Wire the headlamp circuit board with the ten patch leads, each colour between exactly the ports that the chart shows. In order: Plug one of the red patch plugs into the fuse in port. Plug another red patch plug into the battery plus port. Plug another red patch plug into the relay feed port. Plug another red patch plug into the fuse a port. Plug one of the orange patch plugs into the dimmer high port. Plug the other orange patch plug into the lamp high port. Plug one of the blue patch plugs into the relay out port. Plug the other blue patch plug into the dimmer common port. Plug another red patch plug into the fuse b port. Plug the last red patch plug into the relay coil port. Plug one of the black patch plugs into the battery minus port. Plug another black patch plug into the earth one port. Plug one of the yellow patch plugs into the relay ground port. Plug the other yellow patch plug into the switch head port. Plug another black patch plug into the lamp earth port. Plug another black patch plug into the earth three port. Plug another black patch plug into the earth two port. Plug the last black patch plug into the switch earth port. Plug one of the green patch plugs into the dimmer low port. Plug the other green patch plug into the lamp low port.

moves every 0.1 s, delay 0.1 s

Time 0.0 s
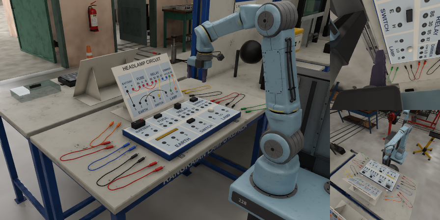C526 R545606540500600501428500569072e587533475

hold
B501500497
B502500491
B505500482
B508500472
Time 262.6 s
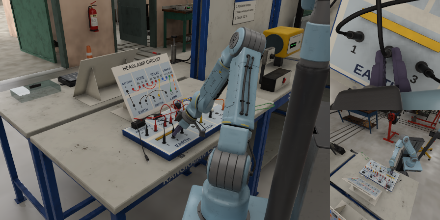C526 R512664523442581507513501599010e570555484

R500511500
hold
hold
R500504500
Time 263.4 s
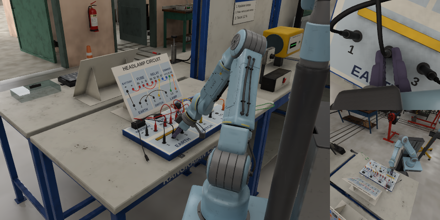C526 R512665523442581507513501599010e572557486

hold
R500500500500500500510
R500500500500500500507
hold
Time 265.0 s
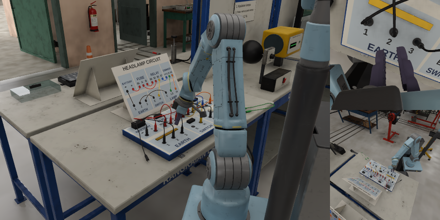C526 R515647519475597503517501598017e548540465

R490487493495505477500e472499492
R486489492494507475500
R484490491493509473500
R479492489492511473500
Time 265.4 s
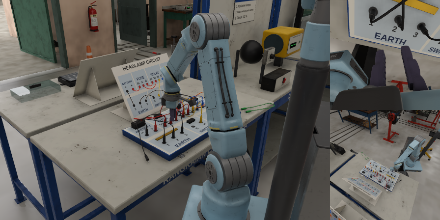C526 R510641516508600496528502596023e535539461

R476494488491514475500
R475498488489517478500
R472501488489519480500
R469506487489521483500
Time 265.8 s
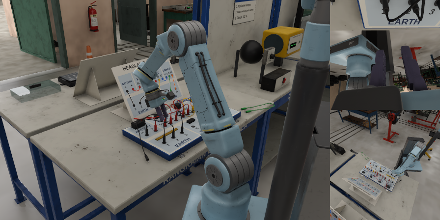C526 R500638511539589477550501587023e519546466

R467510486488524486500
R468515487489526489500
R469520488491528492500
R472525489493528495500
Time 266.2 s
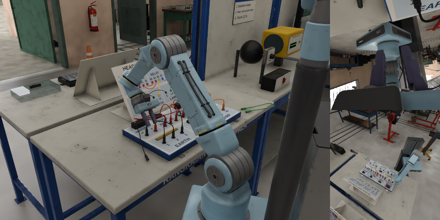C526 R486643506541576449579500562023e505558476

R477529492495525498500
R483530495497519499500
R492526498499509500500
R497518499
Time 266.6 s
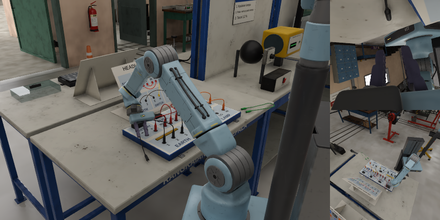C526 R477655503524571434594500534023e499568482

R499508499
hold
hold
hold
R503503495
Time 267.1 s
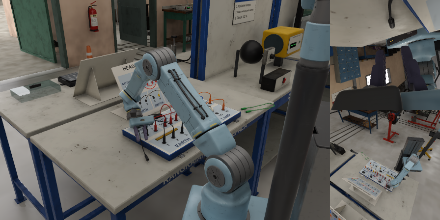C526 R477658502524571434594500534023e498571484

R506506489
R507510486
R508513485
R508515486
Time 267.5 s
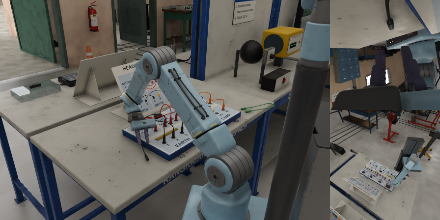C526 R479661498524571434594500534023e498570482

R507517487
R505520490
R504520493
R502516497
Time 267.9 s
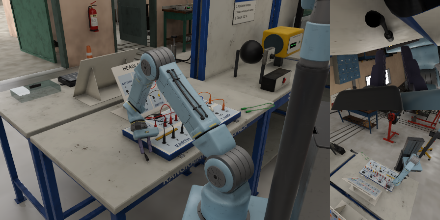C526 R482668493524571434594500534023e496571482

R501511500
R500506500
hold
hold
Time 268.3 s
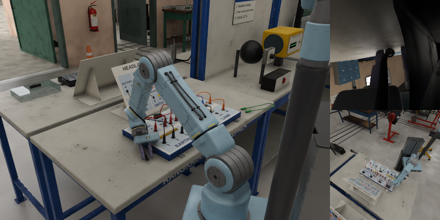C526 R482673492524571434594500534023e495573484

R500501500500501500477
hold
hold
hold
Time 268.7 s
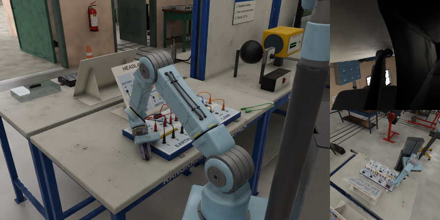C526 R483673492524571434594500533012e495573484

hold
hold
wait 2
R500487500
R501471502500499501500
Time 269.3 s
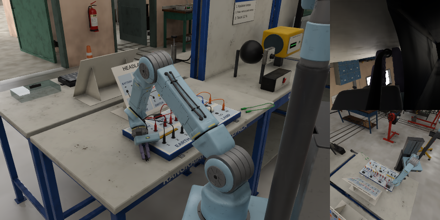C526 R482673492524571433594500533011e495573484

R506456506505497502500
R511447512509495503500
R518446518514493506500
R524450526518491508500
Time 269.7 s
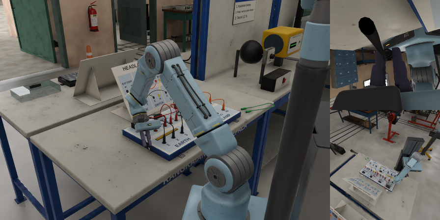C526 R485656495524576440593500537011e502561476

R530457531521490510500
R533465535523489512500
R535474538524489514500
R536482539523489515500
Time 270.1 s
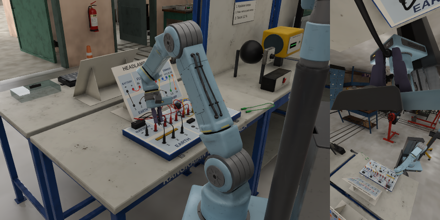C526 R497637508517594469586501551011e518545463

R536490540522488516500
R535495539521489517500
R532500535519490517500
R528505531517491516500
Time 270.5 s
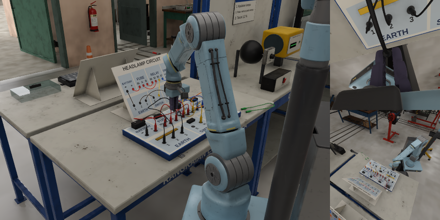C526 R513631525496600503575502566011e533538457

R524508526514493514500
R522510522512494512500
R518511519510494511500
R516512517509494511500
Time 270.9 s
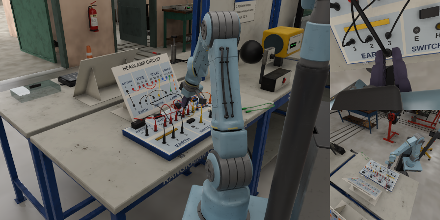C526 R524634536473594522566501575011e544538461

R515514517508495511500
R515516516508495511500
R514520514507495511500
R513523513507495511500
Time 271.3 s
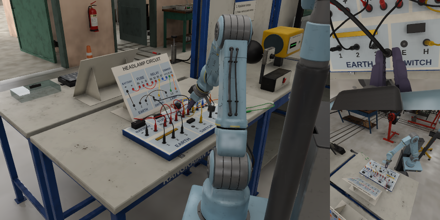C526 R531640544457585530559501581011e555542469

R510527511506496510500
R508529509505496509500
R504526505
R503522502
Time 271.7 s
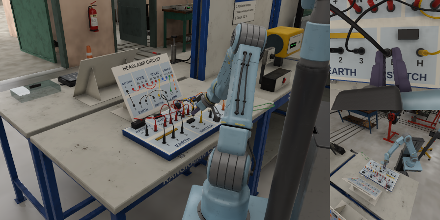C526 R535651549443575534553502585011e571551479

R500513500
hold
hold
hold
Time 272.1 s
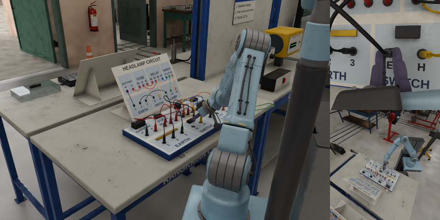C526 R536657549442574534552502585011e575555483

hold
hold
hold
R500502500
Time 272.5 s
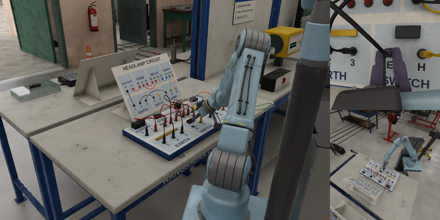C526 R536657549442574534552502585011e575555483

R500505500
R500508500
R500510500
R500510500
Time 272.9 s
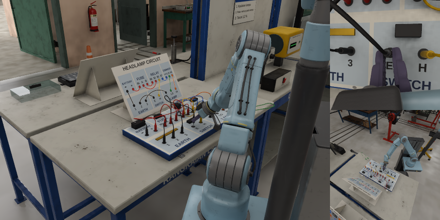C526 R536660549442574534552502585011e575556485

R500508500
R499505500
R500503500500500500500
hold
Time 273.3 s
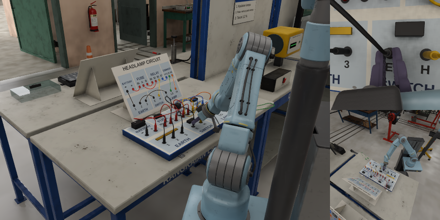C526 R536662549442574534552502585011e577559486

hold
R500505500
R500509500
R500511500
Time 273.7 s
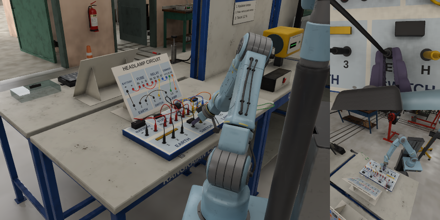C526 R536663549442574534552502585011e578559487

R500511500
R500510500
hold
R500503500
